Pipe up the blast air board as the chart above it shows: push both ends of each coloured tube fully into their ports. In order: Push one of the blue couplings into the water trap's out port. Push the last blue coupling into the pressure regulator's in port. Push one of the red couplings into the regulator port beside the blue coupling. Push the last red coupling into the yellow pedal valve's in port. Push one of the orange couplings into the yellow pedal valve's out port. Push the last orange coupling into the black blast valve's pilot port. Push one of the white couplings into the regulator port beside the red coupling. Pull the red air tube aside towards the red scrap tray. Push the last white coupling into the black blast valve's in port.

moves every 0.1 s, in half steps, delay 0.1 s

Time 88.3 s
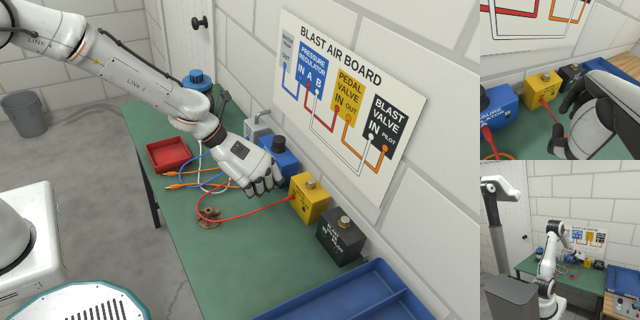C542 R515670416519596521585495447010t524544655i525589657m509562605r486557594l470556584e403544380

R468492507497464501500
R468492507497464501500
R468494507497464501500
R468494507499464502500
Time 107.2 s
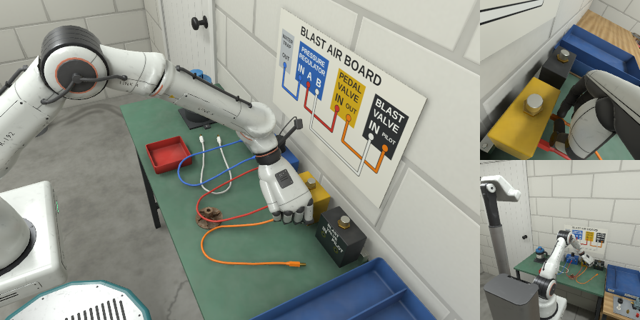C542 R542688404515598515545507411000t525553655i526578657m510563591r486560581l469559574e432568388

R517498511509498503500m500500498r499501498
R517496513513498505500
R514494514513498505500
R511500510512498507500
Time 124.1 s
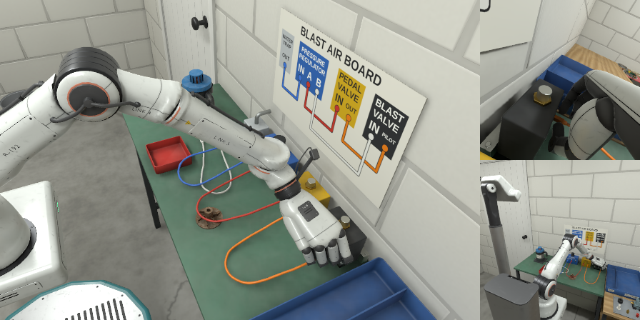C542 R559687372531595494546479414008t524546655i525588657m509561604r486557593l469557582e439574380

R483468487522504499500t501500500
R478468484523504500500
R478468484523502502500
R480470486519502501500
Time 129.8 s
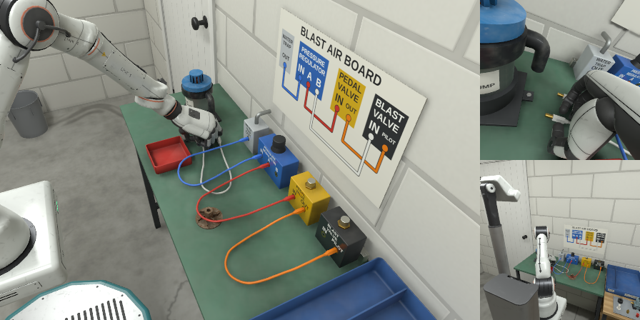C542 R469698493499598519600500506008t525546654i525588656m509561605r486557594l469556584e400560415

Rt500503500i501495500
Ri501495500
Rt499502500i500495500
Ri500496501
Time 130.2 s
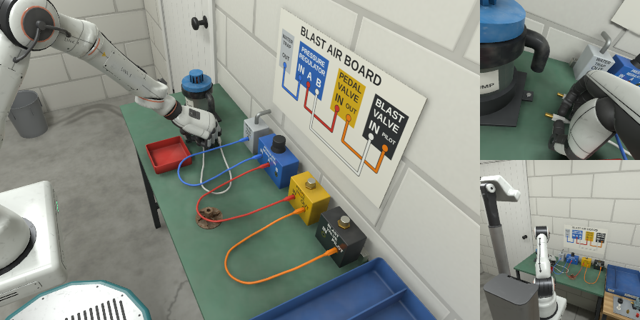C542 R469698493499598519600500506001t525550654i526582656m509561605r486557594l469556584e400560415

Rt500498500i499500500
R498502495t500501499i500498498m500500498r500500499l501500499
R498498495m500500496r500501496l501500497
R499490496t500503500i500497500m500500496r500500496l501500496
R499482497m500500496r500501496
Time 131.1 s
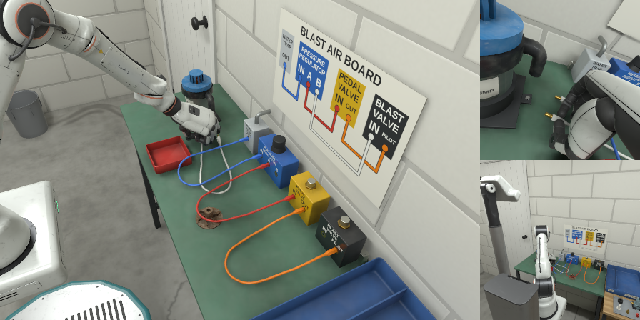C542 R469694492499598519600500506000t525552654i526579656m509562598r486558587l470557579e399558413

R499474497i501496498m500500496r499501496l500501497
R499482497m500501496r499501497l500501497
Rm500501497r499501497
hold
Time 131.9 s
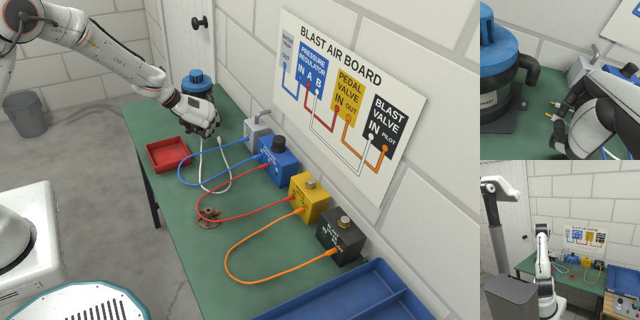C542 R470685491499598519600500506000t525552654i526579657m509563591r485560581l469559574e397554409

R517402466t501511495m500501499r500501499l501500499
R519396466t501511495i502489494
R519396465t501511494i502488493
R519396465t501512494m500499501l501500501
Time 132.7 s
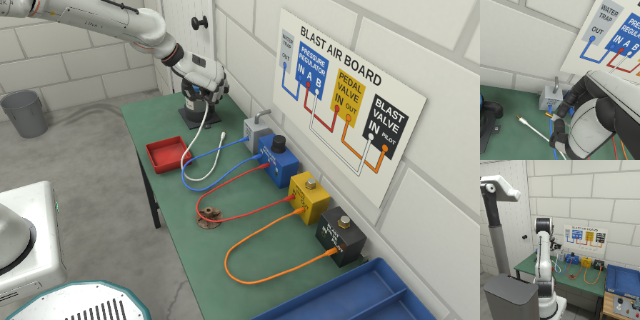C542 R478643477499598519600500506000t525553654i526578657m509563592r486560582l470559574e387539386

R521398461t501515492i502485491
R521398459499504502500
R522398457499506502500t501516491i501484490
R521402459
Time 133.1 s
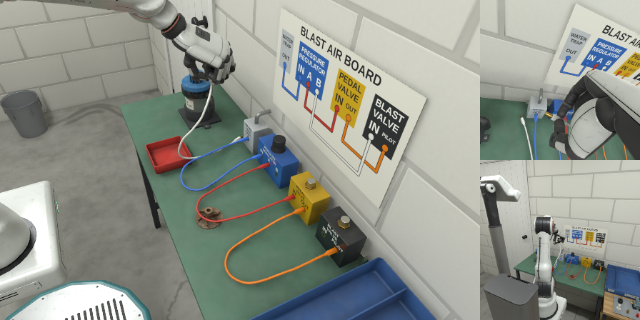C542 R483621469499598520600500503000t525553654i526578657m509563592r486560582l469558575e382536378

R522400457500506500500t502517491i503483490m500500499r500501499l501501499
R523400455500508500500
R524404453500508500500t502518490i502482488m500501499
R524404453500508500500
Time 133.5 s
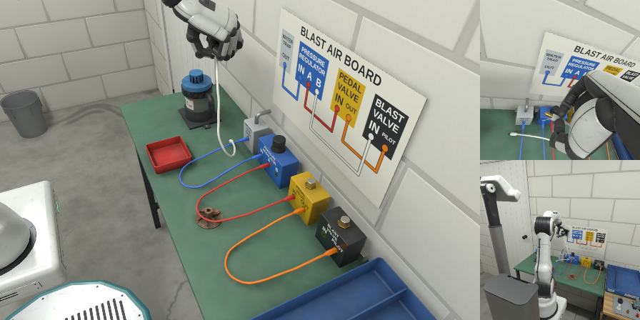C542 R488600460500598521600501499000t525553654i526578657m509563592r486560582l469559574e379535373

R524404451499508502500t503519490i504481488m500501499r499500499
R524408451499510502500
R525408449500512500500t503520489i504480487m500500499r500501498l500500499
R526408446500514500500
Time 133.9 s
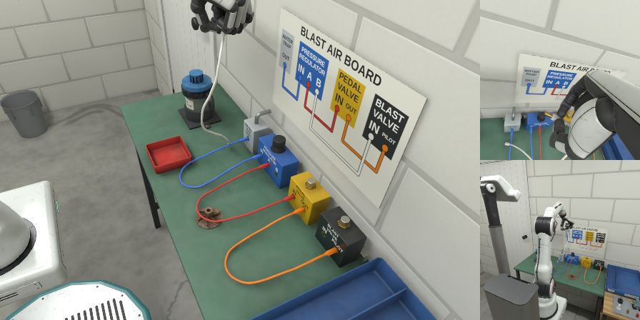C542 R493580450500598521600501492000t525553654i526578657m509564591r485560581l469559574e379535372

R527410444500514500500
R528412442500516500500
R526412439500518500500
R527416438499518502500
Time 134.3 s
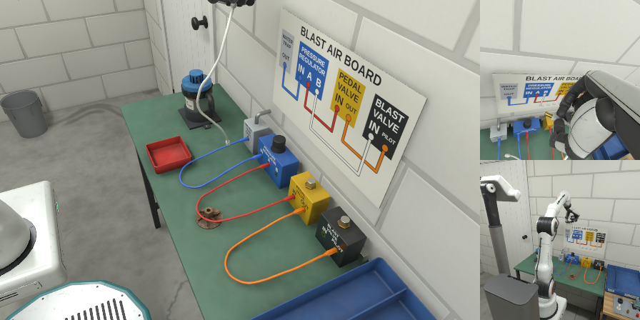C542 R499560438503597522598501481000t525553654i527578657m509564590r486561580l469559573e383536373

R529420432501522503500
R531430428502526501500
R530434424502530501500
R528452425502534501500
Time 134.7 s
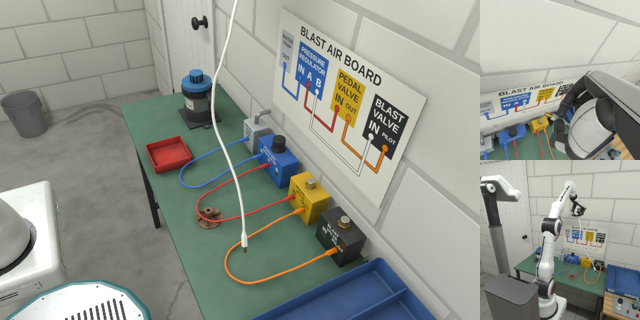C542 R506543424506597523593503464000t525553654i527578657m509564590r486561580l469559573e393539376

R526472429502538501500
R522498435502538501500
R518522445502538501500
R513546454503536499500
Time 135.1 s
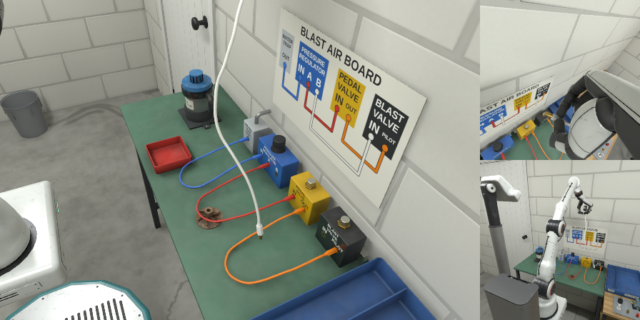C542 R512539410512596524580505440000t525553654i527578657m509564590r486561580l469559573e402543378

R509564465503534499500
R504582476500532500500
R505596487500530500500
R501602496501526498500
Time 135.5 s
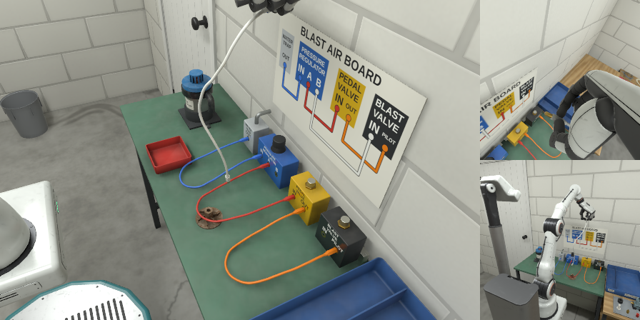C542 R514554403518596522562506422000t525553654i527578657m509564590r486561580l469559573e395539374

R499604502501522498500
R497604508500518500500
R498604512500514500500t503521488m500500499l500501499
R497604514500512500500
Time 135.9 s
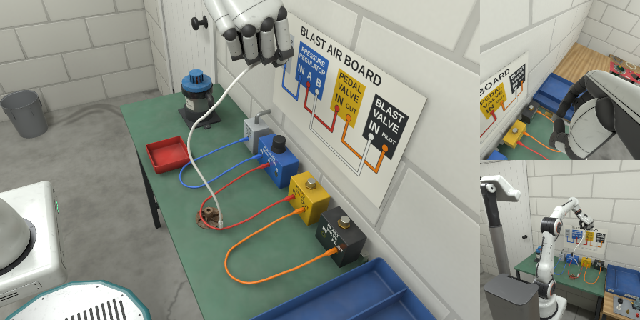C542 R515577404522595520550507413000t525553654i527578657m509564590r486561580l469559573e390537373

R496602516500510500500
R498602518500508500500
R497604520
R498602523
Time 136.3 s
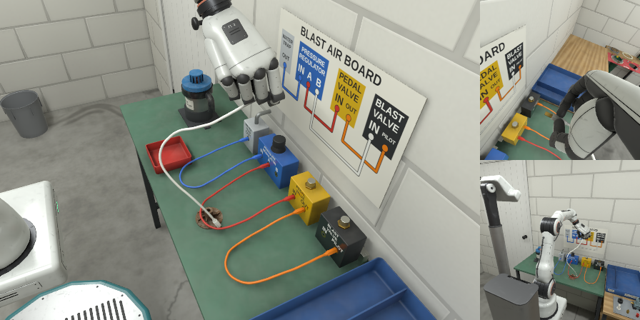C542 R515601408524595519543507410000t525553654i527578657m509564589r486561580l468560572e390538374

R498602523
R497602525
R499600525
R499600527
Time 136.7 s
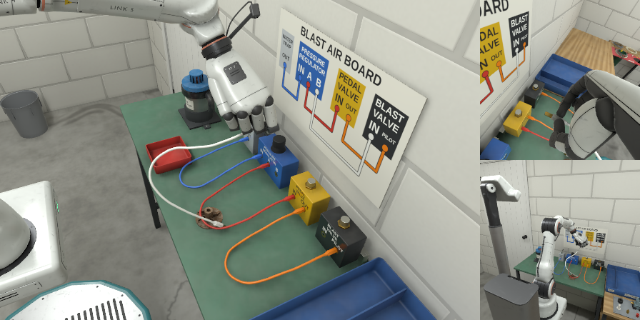C542 R515623413524595519543507410000t525553654i527578657m509564589r486561580l468560572e393539377

R499600527
R500600528
R500600530
R502598530
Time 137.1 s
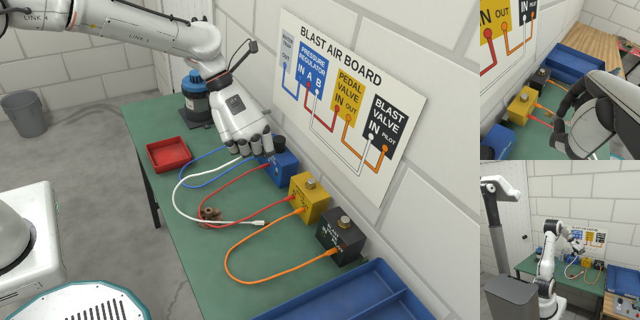C542 R515646420524595518543507410000t525553654i527578657m509564589r486561580l468560572e400543383

R502600530
R504598531
R502590530
R501556520
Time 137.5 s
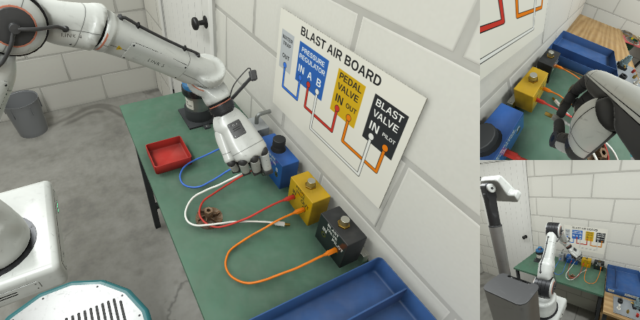C542 R516668427524595518543507410000t525553654i527578657m509564589r486561580l468560572e409550391

R501516504
hold
Rt504519490i503481488r499500499
Rt503515492i502485490m500501498r499501498
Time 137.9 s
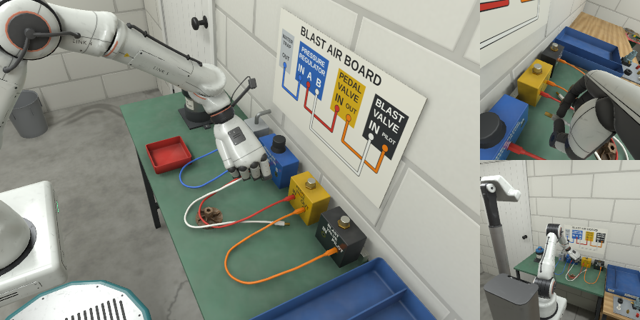C542 R516673429524595519543507410000t525553654i527578657m509564589r486561579l468560572e412554394

Rt503511495i502489494l500501499
Rt503509495i502491495
Rl501500500
Rm500500501r500500501l501499501
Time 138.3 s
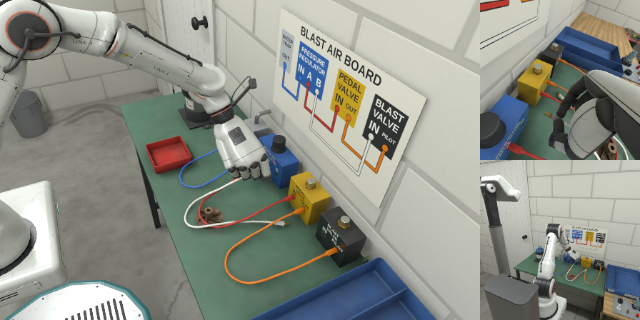C542 R516673429524595519543507410000t526552655i527578657m509565587r485562578l468561571e412554394

hold
hold
hold
hold
R504540512t501508496i501493496
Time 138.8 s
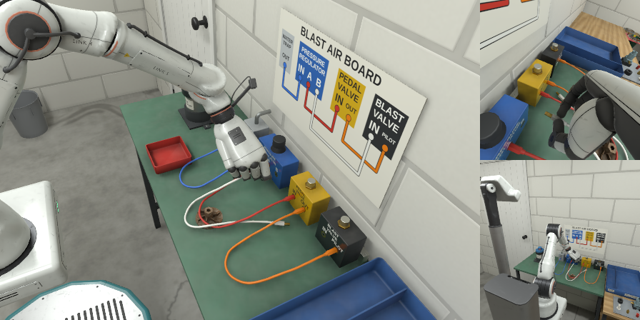C542 R516673429524595519543507410000t526552655i527578657m509565588r485562579l468560572e412554394

R507578526t501507497i501494497
R509582527t501508496
R510554521i501493496
R505524510t501509496
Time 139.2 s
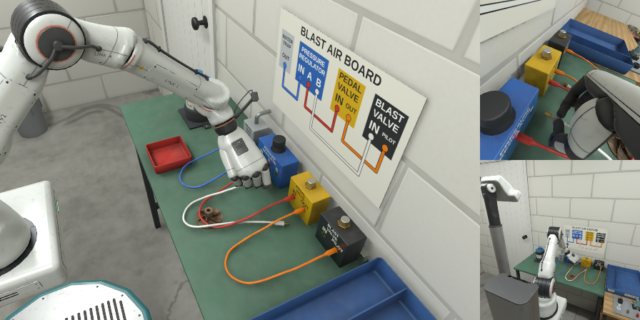C542 R518687433524595518543506410000t526552655i527578657m509565588r485562579l468560572e418561400

R499506502i501492496
Rt502510495i502492495
Rt501507497i501495497
Rt501504498i501497499
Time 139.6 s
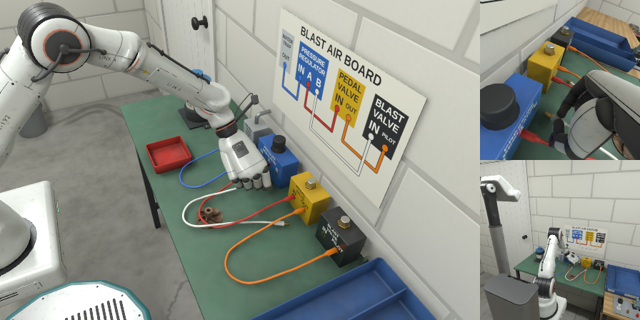C542 R518689434524595518543507410000t526552655i526578656m509565588r485562579l468560572e419563401

R503498499m500499501
R509496503499498502500i500497498
R516496508498498506500r500499500
R516494508497498508500
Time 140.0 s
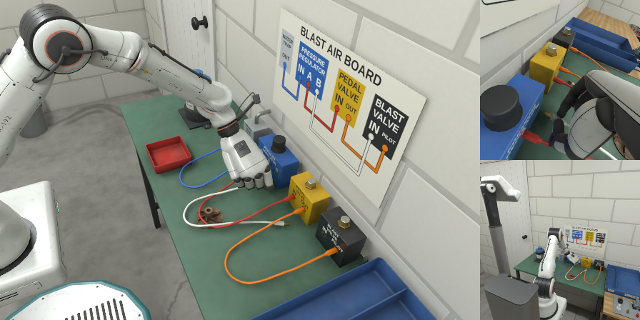C542 R520688435523596518544507410000t526552655i526578657m509564589r485562579l468560572e420564402

R512494507498498506500l501499501
R509496503
R509498503
R508498503m500500501
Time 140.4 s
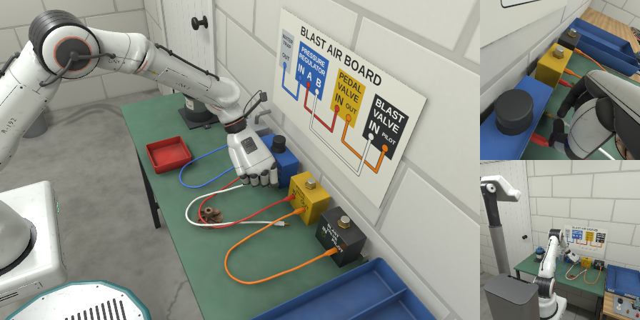C542 R523688437519597517544507411000t526552655i526578656m509564589r486561580l469559573e422567403

R506496502500500500500t500504498r500500501
R506496500499498504500
R504496499497496508500
hold
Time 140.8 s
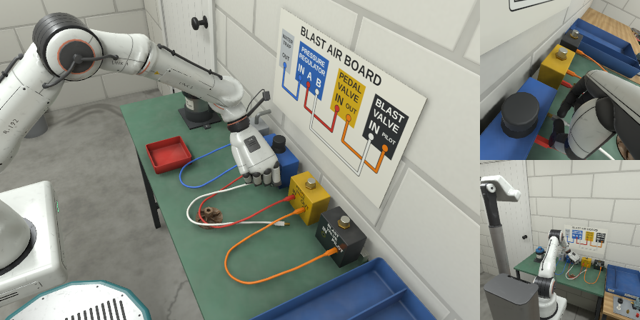C542 R524688437517597516545507411000t525552655i526578656m509564590r486560580l469559573e423568403

hold
R500498500500500500500
hold
hold
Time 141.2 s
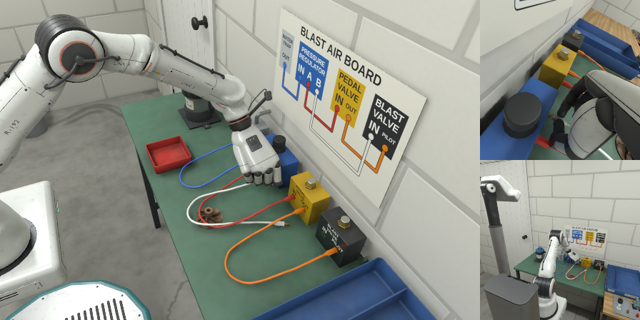C542 R524688437515598516546507411000t525552655i526579656m509564590r486560580l469559573e424569403

Rt501505497i501496498
Ri501495498r500501499
R501498498t501505498m500500499
R503498499i501496498l501501499
Rt501504498
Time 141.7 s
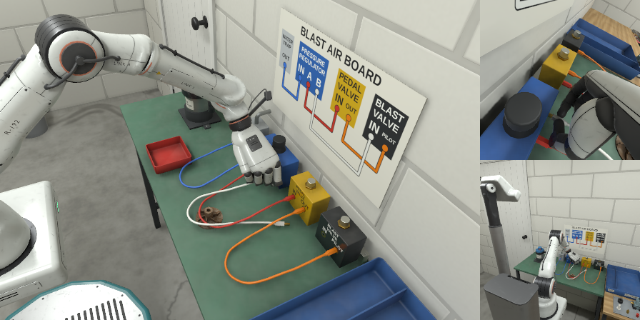C542 R524688437515598516546507411000t525552654i526578656m509564590r486561580l469559573e424569403

R502498501l501500500
Rt501503499i500497499m500500502r500499501l501499501
Ri500498499m500500503r500499502l501499502
Rt501506497i501495498m500499504r500499503l501499503
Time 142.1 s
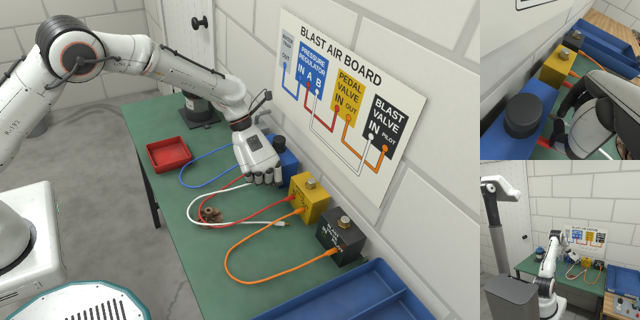C542 R524688438515598516546507411000t525552654i526578656m509564590r486561580l469559573e424569403

Rt502515492i503486492m500499504r500499503l501499503
R502498501t504526485i505477485m500500502
R506498502t505531481i506472480m500501499r499500499l500501499
R507498505i506472480m500501497r499501497l500501498
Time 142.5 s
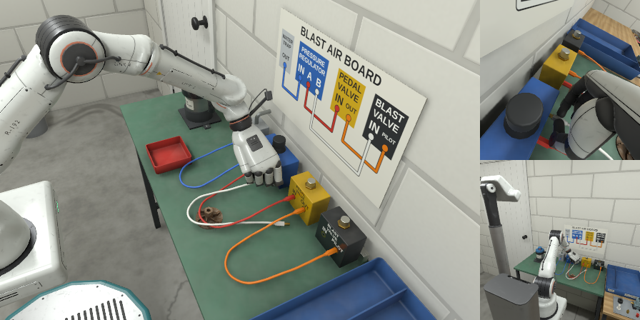C542 R525688438515598516546507411000t525553654i527578656m509563594r486560584l470557576e424569403

R512498507t505532480i506471480m500501496r500501497l500501497
R514500509i507471480r500501497l500501498
R516498510506500502500
R517498511511498506500
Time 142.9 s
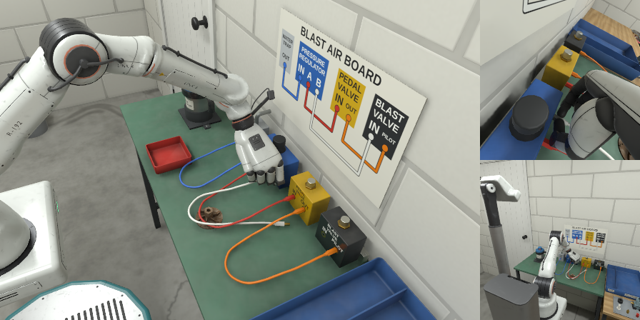C542 R526688439515598516545507411000t525554655i526578657m509564590r486561580l469559573e425571404

R516498510512498507500
R513496511513498505500
R515498512513498505500
R516500510512498507500
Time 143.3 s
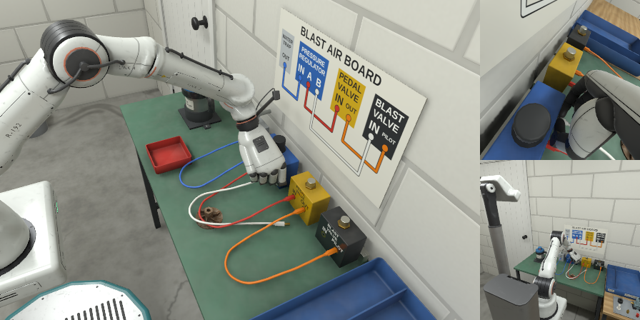C542 R527688439511597524544516412000t524554655i526579657m509564590r486561580l469559572e427571402

R516500508512498507500
R517498506513496505500
R516496508509496503500
R515496512
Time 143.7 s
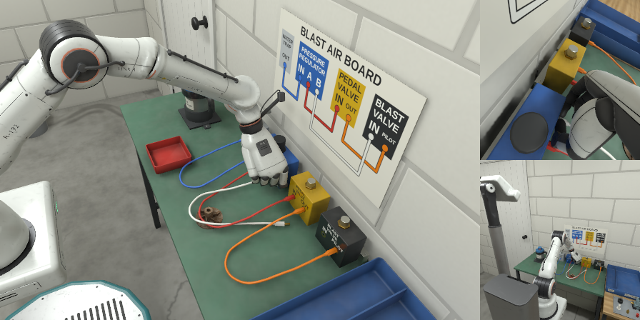C542 R528688440508594532543526414000t522554655i526579657m509564590r486561580l469559572e427570399

hold
hold
R507496505t507527483i506473482m500500498r500501499l500500499
R500498500t506523486i505476485m500501497r500501498l500501498
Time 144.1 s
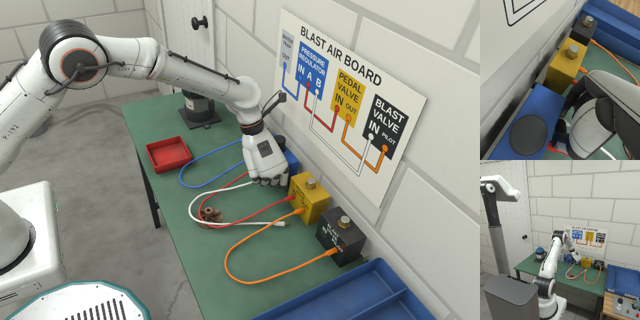C542 R528688440507594534543528414000t522554655i526579657m509564590r486561580l469559572e428570398

R499498497t505519489i504480488m500501496r500501497l500501498
R497498497t504515492i503484491m500501497r499501497l500501498
R496498499t503511494i502488494m500501497r499501497l500501498
Rt502506496i501492496m500501499r499502498
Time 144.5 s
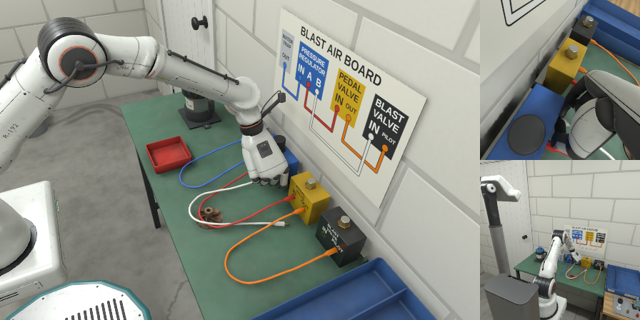C542 R528688440507594534544528415000t522553655i526578657m509565585r485562577l468561570e427568398

Rt502503498i501496498m500500501r500501500l501500501
Rt502502499i500497499m500498505r500499504l502498504
Rt501502499i500498499r500499502l501499502
Rt500501500i500499500m500500499r500500499l500500499
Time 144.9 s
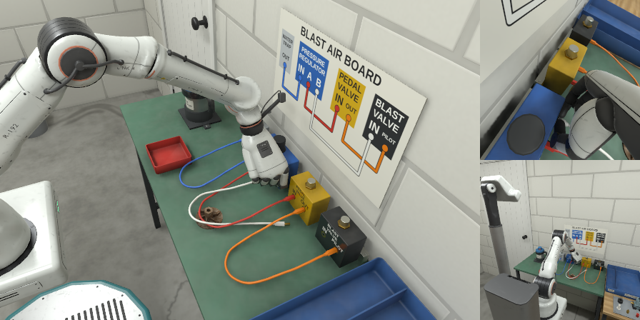C542 R527688439506594534544528415000t523552655i526578657m509564588r486561579l468560571e427568398

R498498499t499500500i500501500m500502496
Rt499499500i500501500r500501498l500501498
Rt500498500i500502500l500501499
Rt500497500i500502500
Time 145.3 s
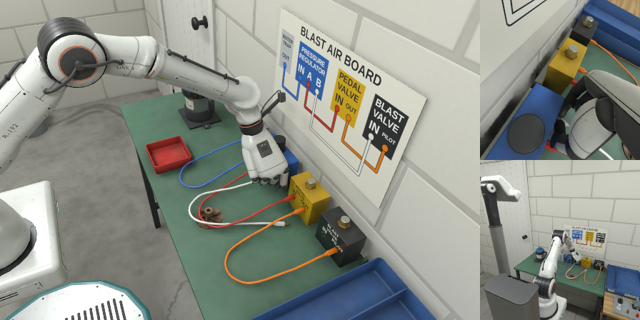C542 R527687440506594534544528415000t523551655i526580657m509566585r486562576l467561569e427568398

Rt500494500i499507500m500498505r500497503l500500503
Rt501495500i499507500m500496510r500496509l502495506
Rt501497500m500497514r500499509l502497507
Rm499499512r500499506l502498506
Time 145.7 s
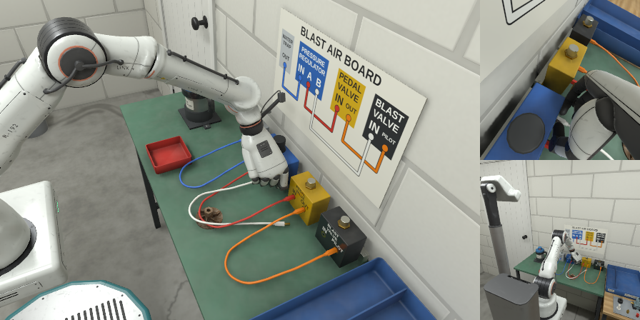C542 R527688440506594534544528415007t523546655i525587657m509562592r486558583l468558574e427568398

Rm499500509r500499508l502497505
Rm500499505l501497505
Rm500500503r500499506l501498504
R499494497
